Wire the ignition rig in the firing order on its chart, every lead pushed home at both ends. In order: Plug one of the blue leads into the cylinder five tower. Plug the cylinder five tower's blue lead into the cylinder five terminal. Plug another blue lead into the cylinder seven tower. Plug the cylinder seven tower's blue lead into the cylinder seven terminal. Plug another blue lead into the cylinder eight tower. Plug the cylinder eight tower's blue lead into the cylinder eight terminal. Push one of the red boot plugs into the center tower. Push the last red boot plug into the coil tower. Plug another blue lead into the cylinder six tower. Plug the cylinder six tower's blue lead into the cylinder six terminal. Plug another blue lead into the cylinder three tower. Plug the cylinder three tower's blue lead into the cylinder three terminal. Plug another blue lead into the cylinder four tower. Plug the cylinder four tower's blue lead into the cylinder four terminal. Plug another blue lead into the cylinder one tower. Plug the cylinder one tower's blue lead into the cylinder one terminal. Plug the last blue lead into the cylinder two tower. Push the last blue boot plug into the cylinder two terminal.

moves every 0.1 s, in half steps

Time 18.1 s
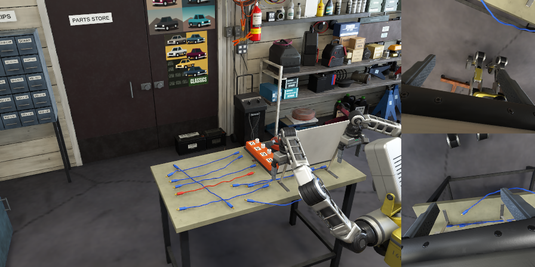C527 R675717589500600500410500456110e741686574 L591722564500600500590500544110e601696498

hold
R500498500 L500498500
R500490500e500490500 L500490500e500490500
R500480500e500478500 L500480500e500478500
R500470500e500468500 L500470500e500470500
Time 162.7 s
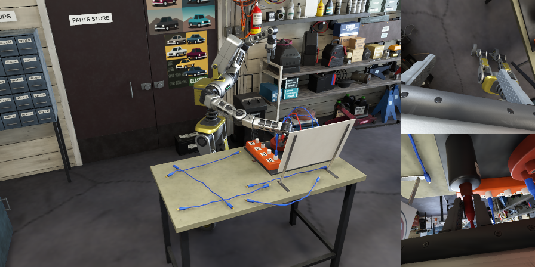C527 R649754694556573539443501582021e555710707 L628663863500600500458500409110e580641905

R485480490
R470462475
R453460460
R439466447501500497500
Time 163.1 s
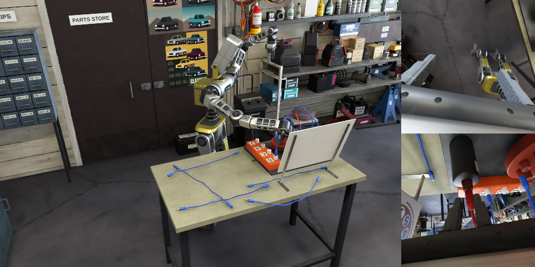C527 R643748689556573538443501582021e548709701 L628663863500600500458500409110e580641905

R430474435
R427480428500500500500
R428484428491496500500
R433484427478492498525e451480472
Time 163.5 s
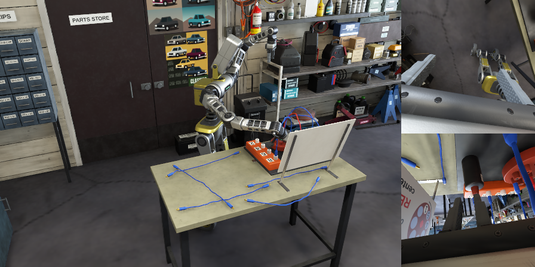C527 R628743674557574537442504582021e537708694 L628663863500600500458500409110e580641905

R440480432470490496500
R445476437467488498500
R448472439465488499500
R451468440465488499500
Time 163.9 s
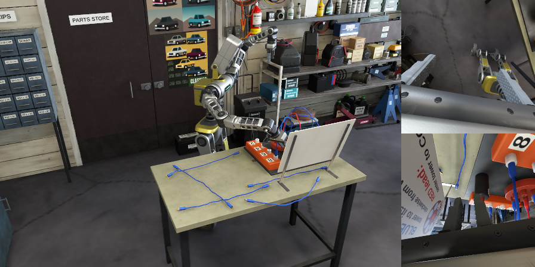C527 R615738660556580523436524573021e527703689 L628663863500600500458500409110e580642905

R453464439465486499500
R457462442466486500500
R464468451475490500500
R474476464486496499500
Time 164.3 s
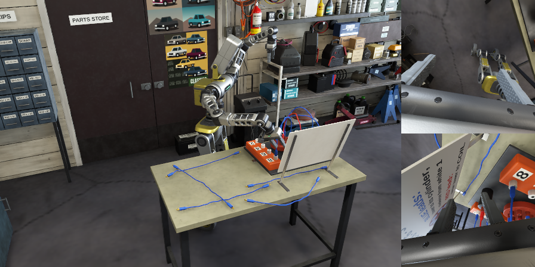C527 R606730648555583509430540559046e521699687 L628663863500600500458500409110e580642905

R486486478493498499500
hold
hold
hold
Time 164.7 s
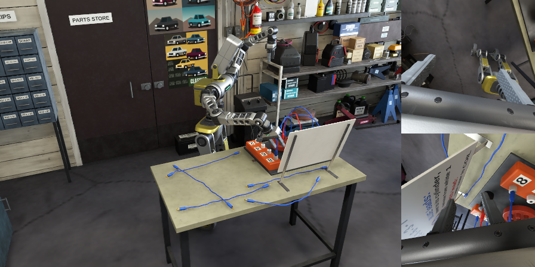C527 R604728645555583507429542557046e520698687 L628663863500600500458500409110e580642905

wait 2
R500502500
R496506497499502503500
R490516490497504504500
R485528481496508505500
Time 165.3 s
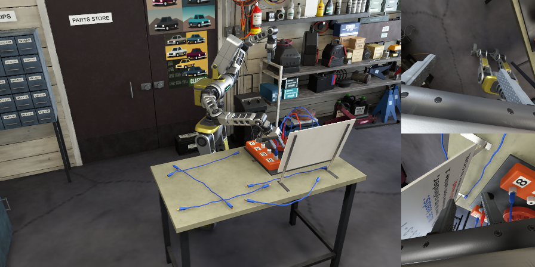C527 R603730644554584505430541558046e520699687 L628663863500600500458500409110e580642905

R477542474495510507500
R468550467493512508500
R460560460490514510500
R452566453486516512500e477528499
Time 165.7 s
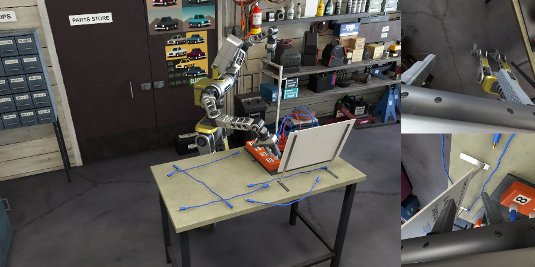C527 R596741637548587496432540562046e516702687 L628663863500600500458500409110e580642905

R440572449484518516500e473534501
R431574444482520517500e469530501
R420574441480518518500e462526502
R410572440476518518500e456528503
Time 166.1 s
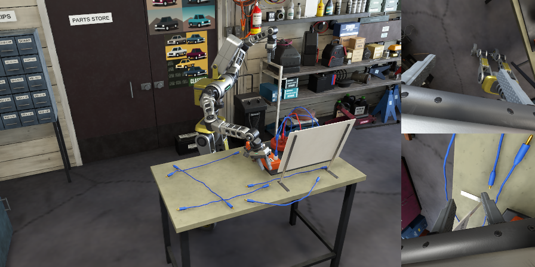C527 R582757626536591479436540566046e510708687 L628663863500600500458500409110e580642905

R402566437472516520500e453526505
R396556436469514522500e455518504
R391546439467512523500e452514504
R389536440465508524500e449512507
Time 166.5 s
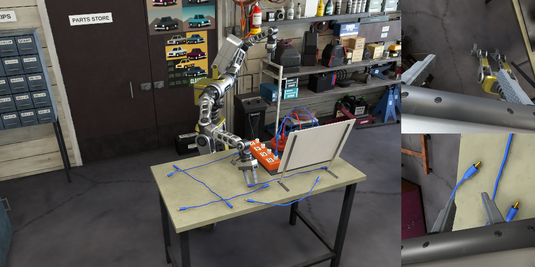C527 R559769612518588455436545563046e499713688 L628663863500600500458500409110e580641905

R391524443463502525500e449508507
R398510447463498525500e451498506
R408498452463494525500e454492507
R418486458464488526500e457488505
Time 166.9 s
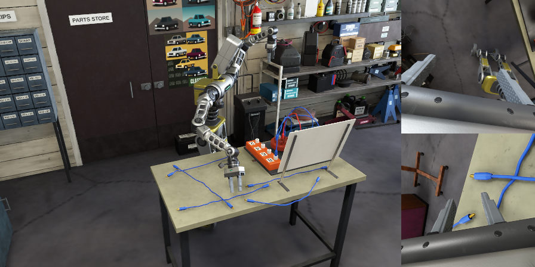C527 R537772600503574433427548549046e489713690 L628663863500600500458500409110e580641905

R430480463466484525500e460484506
R446476468468478524500e464480506
R462474477471474525500e467478507
R476474486475472525500e474476503
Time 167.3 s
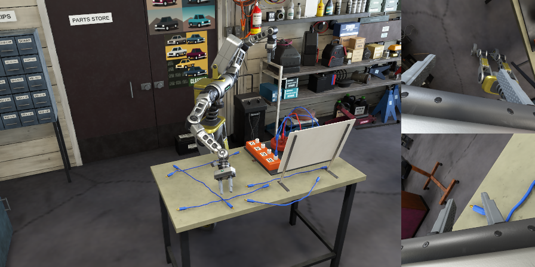C527 R525767594503556417413542525046e481709691 L628663863500600500458500409110e580641905

R489476492479470525500e480472502
R502480499481466524500e483472502
R510488506486466524500e488472502
R516494512489468522500e495474498
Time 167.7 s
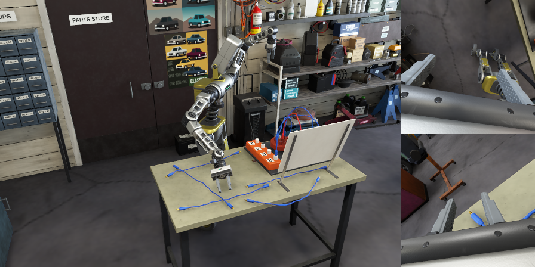C527 R524763594515546412403526498046e477703691 L628663863500600500458500409110e580641905

R520500516493468520500e496478497
R522506520495468521500
R523510522499470519500
R520510521500474516500
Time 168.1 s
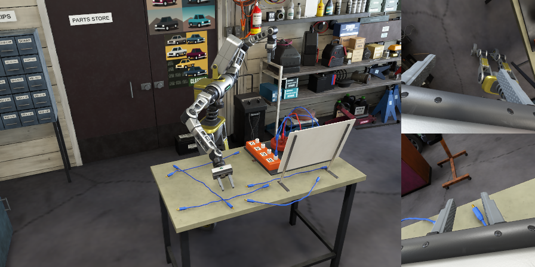C527 R529764598528546416404511474046e477698691 L628663863500600500458500409110e580642905

R519514522501478513500
R516514521501482513500
R512512518501484511500
R509510513502488508500
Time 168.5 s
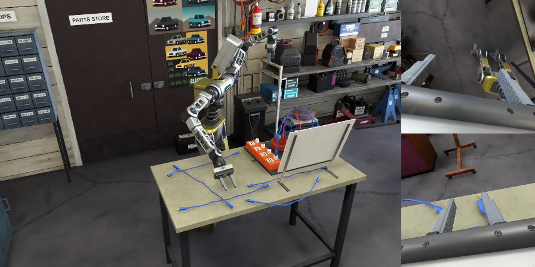C527 R533766602536549421408502460046e477696690 L628663863500600500458500409110e580642905

R507508508501492506500
R503504505
hold
R500500500
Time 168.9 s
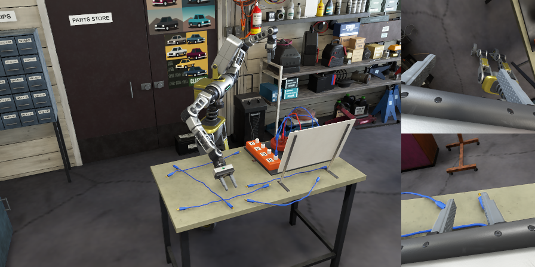C527 R534768603537551422410499457046e477695690 L628663863500600500458500409110e580642905

hold
hold
R497510486
R492520473
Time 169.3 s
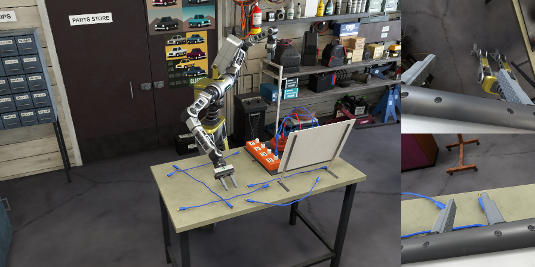C527 R533768602537551422410499457046e477698691 L628663863500600500458500409110e580642905

R489528463
R493530458501500497500
R498530462
R499522469
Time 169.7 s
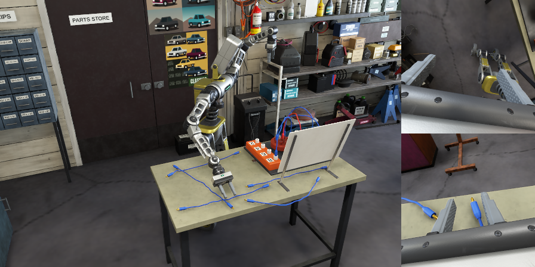C527 R531775594537551423410501457046e480712692 L628663863500600500458500409110e580642905

R499510482
R499500494498500501500
hold
hold
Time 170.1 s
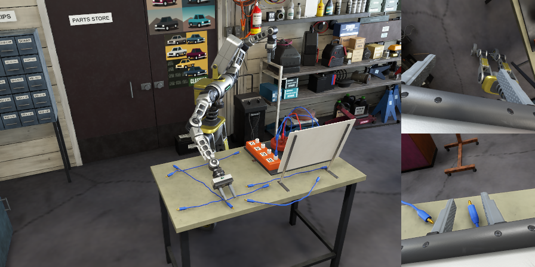C527 R531776592537551422410500457046e483713691 L628663863500600500458500409110e580642905

R499520498500502500482
R499540498
R500544500498502501500
R497536499
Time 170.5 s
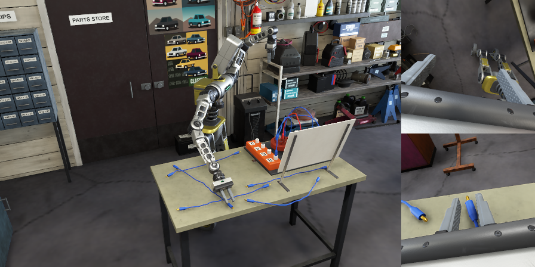C527 R531782592536550422409500458028e486719692 L628663863500600500458500409110e580642905

R496530500
R500520500
R503512501
hold
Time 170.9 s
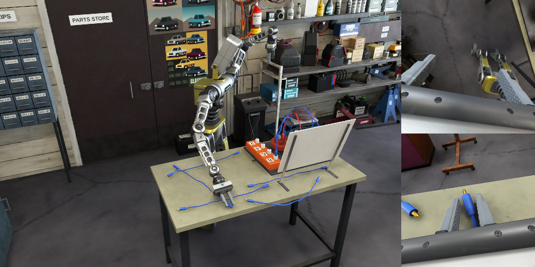C527 R531787592536550421409500458028e488724693 L628663863500600500458500409110e580642905

hold
R498500501500500500472
hold
hold
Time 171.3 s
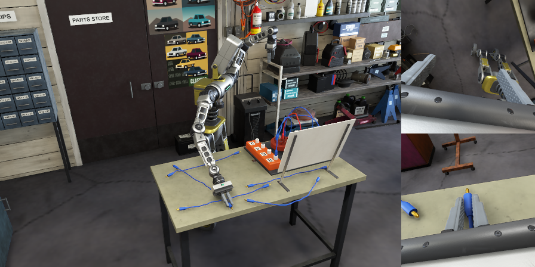C527 R531787592536550421409500458015e488724693 L628663863500600500458500409110e580642905

hold
R503496501
R508478510504502498500
R515454524507504496500
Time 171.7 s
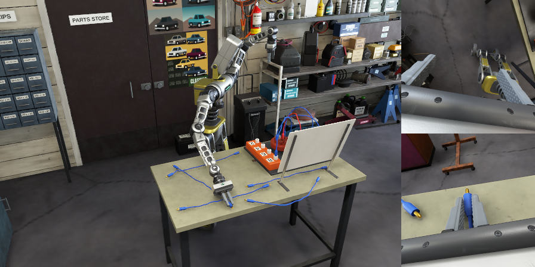C527 R532786592536551422409500459015e486722693 L628663863500600500458500409110e580642905

R525434537517508493500
R529424545526512490500
R528422551533516489500
R526428552533514489500
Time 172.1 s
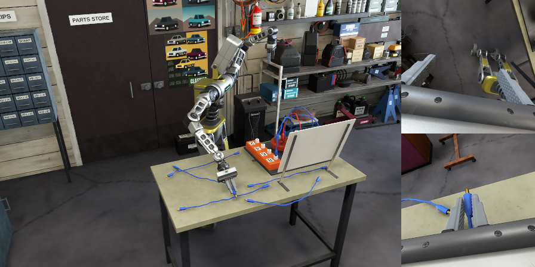C527 R538770601533561428406513468015e479702690 L628663863500600500458500409110e580642905

R517456536523508492500
R508484514
hold
hold
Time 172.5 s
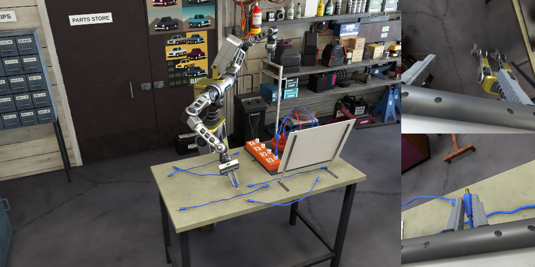C527 R540764606533567433406519473015e477697690 L628663863500600500458500409110e580642905

hold
hold
R502500504
R510496522507504496500
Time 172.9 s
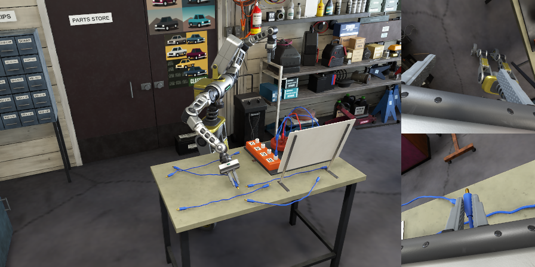C527 R540764607533567433406520473015e477697690 L628663863500600500458500409110e580642905

R521490546513508491500
R533482569517512486500
R541482583523516483500
R545480590527518483500
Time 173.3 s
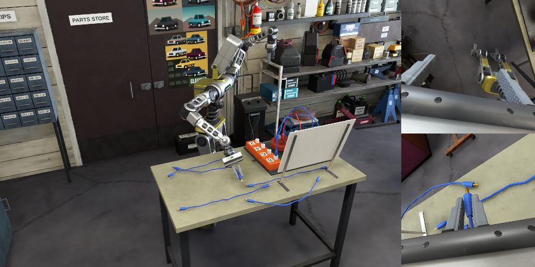C527 R548761622534572440407533487015e475691691 L628663863500600500458500409110e580642905

R546480593529518482500
R547482595529518482500
R546482593527518483500
R546480593528518485500
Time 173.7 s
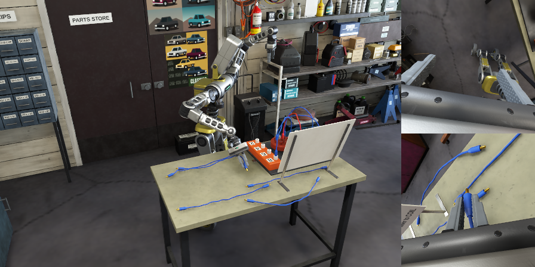C527 R558756642536579450411546507015e474688692 L628663863500600500458500409110e580642905

R546480593528520485500
R546480593528520485500
R546482593529520486500
R546482593529520486500
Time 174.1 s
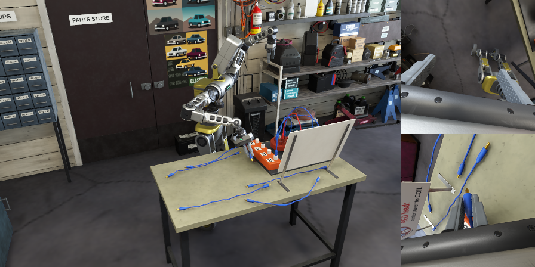C527 R568752663539584462420551531015e476691691 L628663863500600500458500409110e580642905

R546480593529520486500
R546480593530520488500
R546480593529522491500
R546482593529522491500
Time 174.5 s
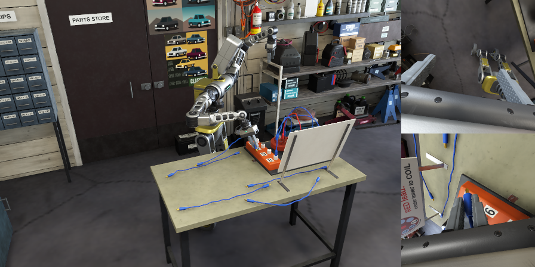C527 R577748680541587473429549551015e483702689 L628663863500600500458500409110e580642905

R546480593529522491500
R547480595529522491500
R549480594528522494500
R553484589529522495500
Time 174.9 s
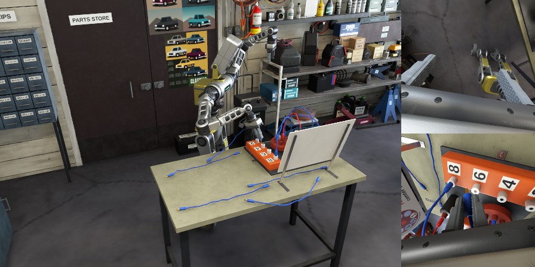C527 R589743703543589486444538574015e498715689 L628663863500600500458500409110e580642905

R562488584529522495500
R573494574529522495500
R583498564529522495500
R591504550530522497500
